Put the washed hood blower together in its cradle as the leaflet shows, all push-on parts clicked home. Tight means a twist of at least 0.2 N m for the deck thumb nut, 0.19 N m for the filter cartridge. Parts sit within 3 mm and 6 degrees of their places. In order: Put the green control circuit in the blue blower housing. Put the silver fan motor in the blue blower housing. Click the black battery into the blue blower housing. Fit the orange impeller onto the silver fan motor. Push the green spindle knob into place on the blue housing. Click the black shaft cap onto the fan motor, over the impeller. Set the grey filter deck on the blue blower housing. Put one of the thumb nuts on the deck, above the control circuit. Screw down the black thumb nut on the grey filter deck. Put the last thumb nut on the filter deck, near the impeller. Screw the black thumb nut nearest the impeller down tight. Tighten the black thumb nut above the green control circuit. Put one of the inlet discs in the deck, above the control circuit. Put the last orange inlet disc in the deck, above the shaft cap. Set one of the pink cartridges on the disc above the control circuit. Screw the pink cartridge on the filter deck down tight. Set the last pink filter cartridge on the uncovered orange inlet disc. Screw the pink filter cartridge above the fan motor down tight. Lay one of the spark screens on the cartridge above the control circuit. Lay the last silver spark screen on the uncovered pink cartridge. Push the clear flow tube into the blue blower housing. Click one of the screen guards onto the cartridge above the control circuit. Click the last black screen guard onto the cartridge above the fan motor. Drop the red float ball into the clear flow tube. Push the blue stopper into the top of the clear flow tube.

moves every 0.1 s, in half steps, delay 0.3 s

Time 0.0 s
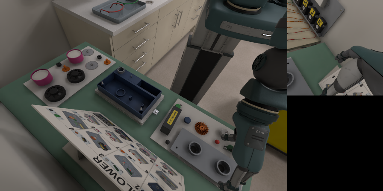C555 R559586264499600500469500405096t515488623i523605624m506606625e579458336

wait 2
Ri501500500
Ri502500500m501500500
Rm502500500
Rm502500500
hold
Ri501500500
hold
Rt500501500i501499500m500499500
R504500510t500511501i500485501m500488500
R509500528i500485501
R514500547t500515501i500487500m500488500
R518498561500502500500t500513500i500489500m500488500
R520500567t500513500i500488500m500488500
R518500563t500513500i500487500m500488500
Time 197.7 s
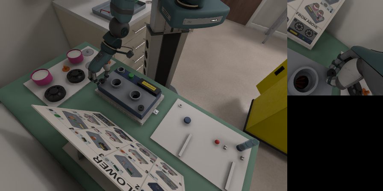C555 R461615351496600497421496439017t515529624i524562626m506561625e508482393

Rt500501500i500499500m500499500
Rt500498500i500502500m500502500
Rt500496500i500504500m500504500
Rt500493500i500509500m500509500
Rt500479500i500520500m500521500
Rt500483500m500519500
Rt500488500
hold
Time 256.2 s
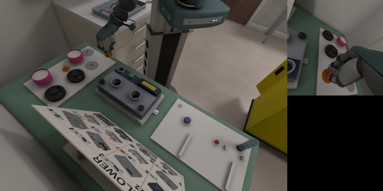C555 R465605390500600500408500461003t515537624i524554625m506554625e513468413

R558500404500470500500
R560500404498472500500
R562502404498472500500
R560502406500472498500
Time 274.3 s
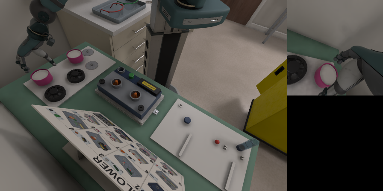C555 R391608362501600501407501462092t516493624i524600626m507600626e485507403

R498506500
hold
R500500500
R500502500
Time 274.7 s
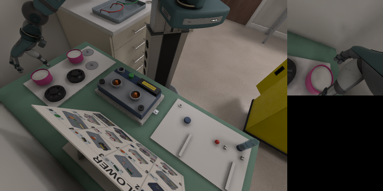C555 R385611363500600501407500464092t516493624i524600626m507600626e483515404

R504512498498502500500
R506526496
R504536496
R502538498
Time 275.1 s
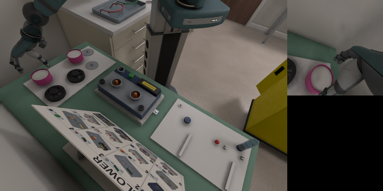C555 R385612363500600500407500464092t516493624i524600626m507600626e482516404

R502536498
R500528498
R500522500
R500516502
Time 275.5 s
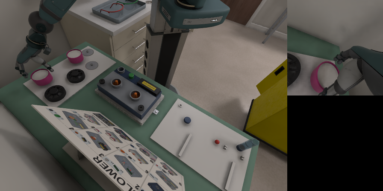C555 R386619362500600500406500465092t516493624i524600626m507600626e482520403

hold
hold
hold
hold
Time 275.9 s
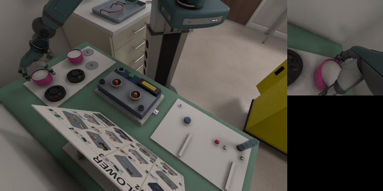C555 R386624363500600500406500465092t516493624i524600626m507600626e481524403

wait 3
Rt500507501i500496500m500496500
hold
hold
Rt499504500i500497500m500496500
Rm500496500
R500500498t500502500i500497500m500496500
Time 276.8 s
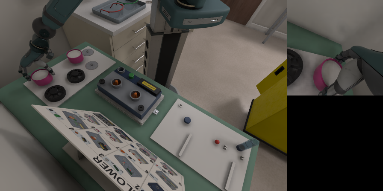C555 R386624362500600500406500465085t516497625i524597626m507597626e481524403

Rt500503500i500497500m500496500
Rt500498500m500495500
Ri500497500m500501500
Rt500502500i500501500m500499500
Rt500511500i499498500m500496499
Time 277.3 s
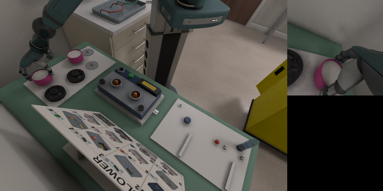C555 R386624362500600500406500465076t515501625i524592626m506592626e481524403

Rt501519500i499494500m500492499
Rt501519500i499492500m500491499
Rt500519500i500491500m500489499
Ri500491500m500488499
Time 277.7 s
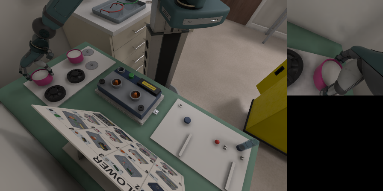C555 R386624362500600500406500465074t515503625i524592626m506592625e481524403

hold
hold
R502482500
R504460500
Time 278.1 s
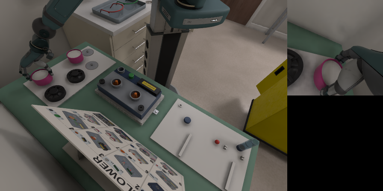C555 R386624362500600500406500465073t515503625i524591625m507591625e481524403

R508438498
R518424497500498500500
R540420490500496500500
R563428484500494498500
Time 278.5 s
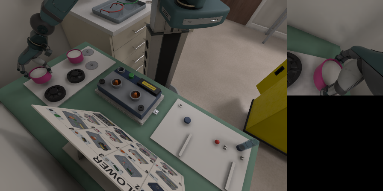C555 R386616362500600499406500465073t515503625i524591625m507591625e482517403

R583450479502492498500
R597472476502490498500
R603488474500488500500
R605496472500488500500
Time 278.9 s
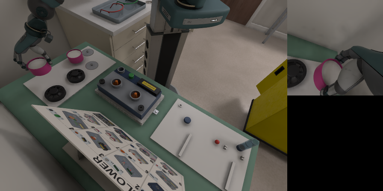C555 R396603360500600499408499462073t515503625i524591625m507591625e487503403

R605500472500488498500
R605500472502486498500
R605500470502486498500
R605500470500486498500
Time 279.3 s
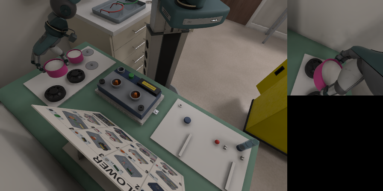C555 R418600355499600499411499454073t515503625i524590625m507591625e497488401

R605502470500486498500
R607502472500484498500
R605500472500482498500
R605498470500482498500
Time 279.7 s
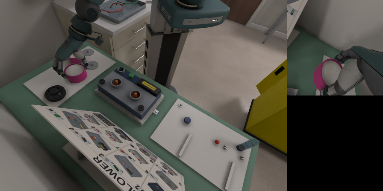C555 R443600348499600500418499443073t515503625i524590625m507591625e509478398

R605500470500482498500
R605500470500480498500
R605500470500478500500
R605500472500478500500
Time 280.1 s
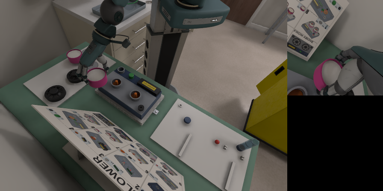C555 R465600343500600500426500433073t515503625i524590625m507591625e518472395

R599500474500480498500
R589500475500482498500
R575500479500484498500
R561500482500486498500
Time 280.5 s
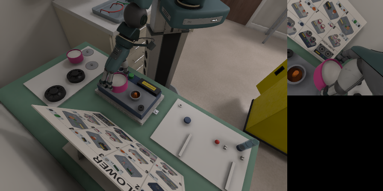C555 R487600337499600500437499422073t515503625i524590625m507591625e527469392

R538508487
R518516493500496500500t502519499
R506514496500498500500
hold
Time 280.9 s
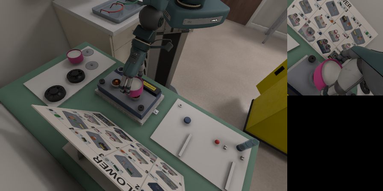C555 R499601334500600500445500417073t515503625i524590625m507591625e532468390

hold
hold
R500504498t500518500m499490499
R500508496
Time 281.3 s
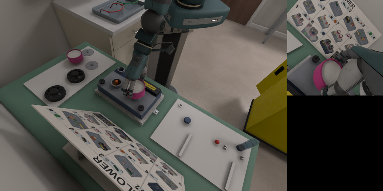C555 R500603334500600500446500416073t516503624i524591625m507591625e531469389

R502510498t499517500i499493500m500491499
R500508498t499516500
R500506500
R500506500500502500500
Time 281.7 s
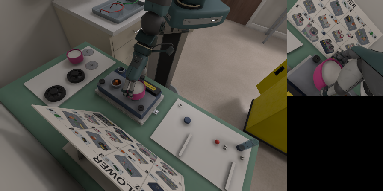C555 R500604333500600500446500416073t516502624i524591625m506591625e531470388

R500504502496510494500
R498502502492520488500t500515500i499494501
R498504502489526486500m500491500
R498504504487526485500
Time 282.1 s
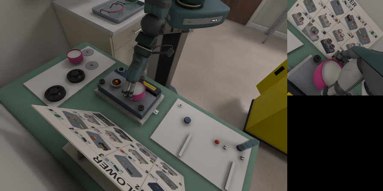C555 R500605333502600499443500418073t515502624i524591625m507591625e530471387

R498504504486526487500m500492500
R498504504487526485500
R500504504487526485500
R500504504484526487500
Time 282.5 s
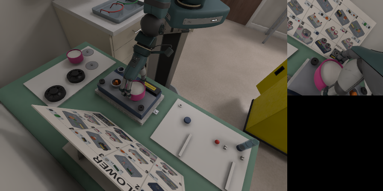C555 R500605333510599488429499430074t514502624i524591626m507591625e529471387

R500504506482526487500
R500504506480526487500
R500504506478526487500
R500504506478524489500
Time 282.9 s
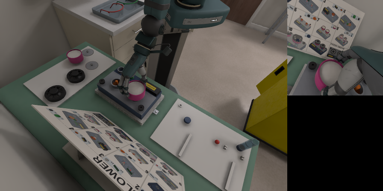C555 R500605333516596477418500443074t514502624i524591626m507591625e528472387

R500500504486516491500
R502496502
R502494500
R500490500
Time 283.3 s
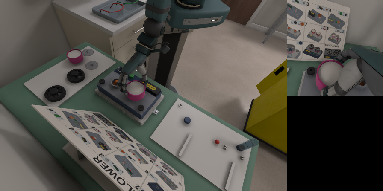C555 R500606334518590460409499458074t515502624i524591626m507591625e526474386

Rt503515500i500494500
hold
hold
R502494500
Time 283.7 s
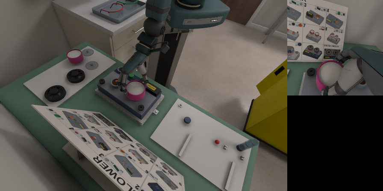C555 R500605334518589459409500459074t514502624i524591626m506591625e527473386

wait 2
R502498500t502511501i499495501m500493500
R502500500t501504500i500499500m500498500
R502500500t500499500i500501500m500501500
Rt500497500i500503500m500503500
Rt500495500i500505500m500505500
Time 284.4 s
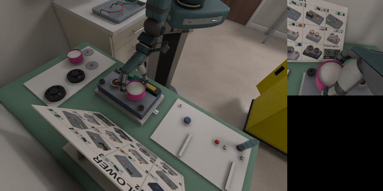C555 R500605334518589459409500459075t514502624i524591626m506592625e526474386

R500500500502498500500t501493500i500507500m500507500
R500500498510490504500t501496500i500504500m500505500
R500496496518480509500m500502500
R500496496522474513500
R502496498520474513500
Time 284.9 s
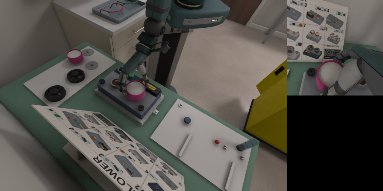C555 R500605334518590461409500458088t514495624i524598626m506598626e527473386

R502498496518474513500
R500498496518474513500
R502498496516476513500
R502498496514476513500
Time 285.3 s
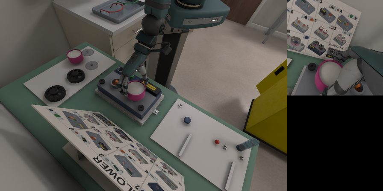C555 R500605334515597479420499440089t515495624i524598626m506599625e529471387

R502500496514476513500
R504500498514474513500
R504500498511474514500
R502500496509476514500
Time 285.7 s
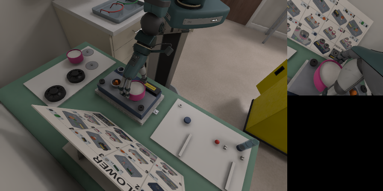C555 R500604333509599491431500428089t515495624i524598626m506599625e530471388

R496500492506486508500
R495500484
R513500466500494500500
R534500449500488500500
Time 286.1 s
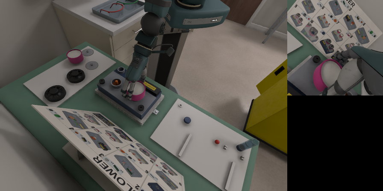C555 R500605333500600500446500416089t515495624i524598626m506599625e530471387

R529500433500486500500t501504501
R511500428500490500500t501506502
R482500433498498500500t499507502
R462500443498502500500t497508502
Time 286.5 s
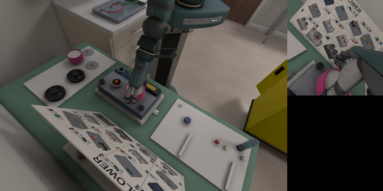C555 R504605323500600501452501412093t516490623i524598626m506599625e533473383

R443500464498506500500t494507501
R432500485498510500500t492505500
R432500511500514500500t491501500
R437500534500514500500t494498499
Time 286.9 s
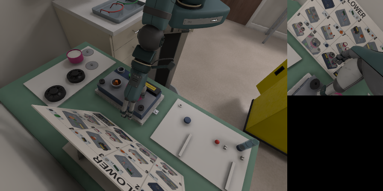C555 R499605312500600500452500412087t521496625i524598626m506599625e531476380

R450500552500514502500t498495499
R468500565500512502500t499494499
R491500570500510500500t500492499
R515500569500506500500t501491498
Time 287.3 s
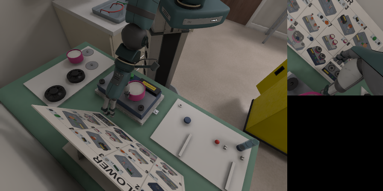C555 R485605316500600500443500418082t513501626i524598626m506599625e525478381

R540502556500500500500t503492498
R557502538500494500500t504493498
R568500515500490500500t506495499
R572500491500486500500t507498500
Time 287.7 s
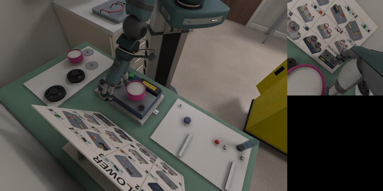C555 R485605330500600500439500421086t510497625i524598626m506599626e524475386

R565502466502484498500t507500501
R552500446502484498500t506502501
R533500433500486500500t504504501
R511500428498490500500t502507502
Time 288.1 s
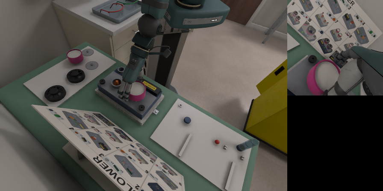C555 R500605330500600500447500415094t515489623i524598626m506599626e530472386

R484500433t499508502
R462500443500502500500t497508502
R443500462500508500500t494507501
R432502485500512500500t493505501
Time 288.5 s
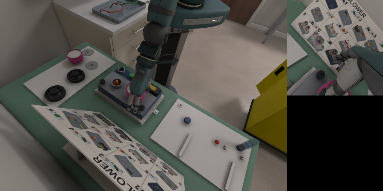C555 R503605316500600500453500411092t521492624i524598626m506599626e532475380

R430500511498514500500t492502500
R435500534500514502500t492499500
R448500552500514502500t494497499
R467502567500514500500t496495499
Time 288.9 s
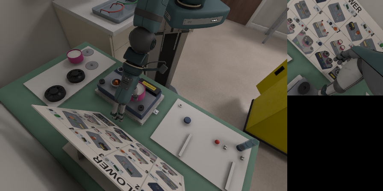C555 R489606312501600500447500416083t517500625i524598626m506599626e527479379

R491500572500510500500t498493498
R513500569t500492498
R538500555t502492498
R557502538500496500500t504493499
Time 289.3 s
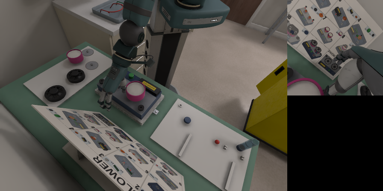C555 R482606323500600500439500421082t511502625i524598626m506599626e523478383

R568502515500490500500
R570500491502484500500t507497500
R565500464502482500500t507500501
R554500446500484498500t507502501
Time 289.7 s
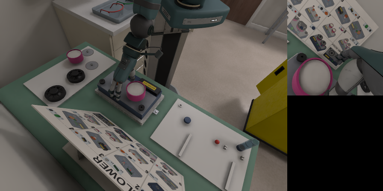C555 R491606333500600499441499420090t510493623i524598626m506599626e526473387

R533500433500488498500t505505502
R511502428500490500500t503507502
R484502433500496500500t500507502
R462500443498502500500t498508502
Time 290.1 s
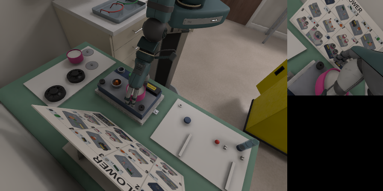C555 R504606323500600500452500412094t518489623i524598626m506599626e532473382

R441500462498508500500t496507501
R432500485500512500500t494505500
R430500511500514500500t492503500
R435500534500514502500t493499499
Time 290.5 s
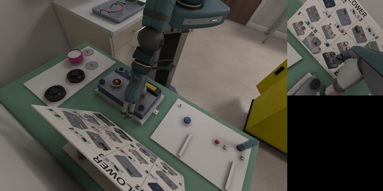C555 R499606312500600500452500412088t521495625i524598626m506599626e531477379

R450500552500514502500t497497500
R468500565500514500500t499495499
R491500572500510500500t500493499
R515500569t501492499
